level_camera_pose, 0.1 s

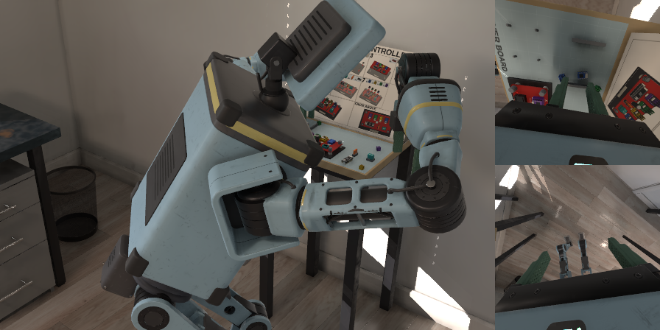R 351 655 1216, 0 100 0, 12 0 -99, 110. L 204 892 1971, 0 100 -1, 67 1 74, 35. Base. Camera 1757, 0 48 88, 100 0 0
R588664554500600500512500401110 L551723743500600499567501574035 B500500500

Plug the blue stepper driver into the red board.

L551725745500600500550500587035
